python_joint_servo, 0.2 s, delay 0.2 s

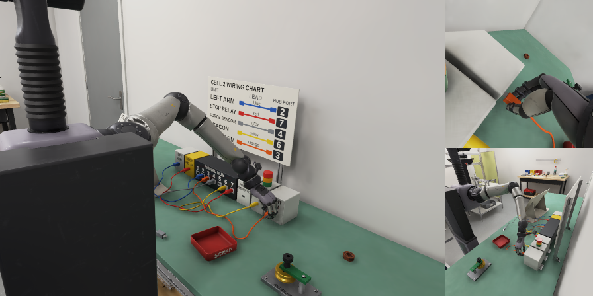R joints 113 50 -65 94 17 -19 97, -8 -628 47, 0 -24 -97, -100 -6 1, 12, tips 13 25 105, 18 50 106, 3 51 105, -11 46 102. Torso joints 823. Base. Camera -574 106 585, 71 -63 -32, -65 -76 4
arm.servo_j([1.973, 0.870, -1.137, 1.646, 0.302, -0.325, 1.690])
arm.gripper.move(0.012)
arm.move_thumb(0.013, 0.025, 0.105)
arm.move_index(0.018, 0.050, 0.106)
arm.move_middle(0.003, 0.051, 0.105)
arm.move_ring(-0.011, 0.046, 0.102)
torso.move(0.823)
base.move(0.000, 0.000, 0.000)

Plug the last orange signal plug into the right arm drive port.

arm.servo_j([1.959, 0.885, -1.131, 1.610, 0.300, -0.344, 1.692])
arm.gripper.move(0.000)
arm.move_thumb(0.014, 0.042, 0.100)
arm.move_index(0.017, 0.039, 0.102)
arm.move_middle(0.003, 0.047, 0.104)
arm.move_ring(-0.010, 0.044, 0.101)
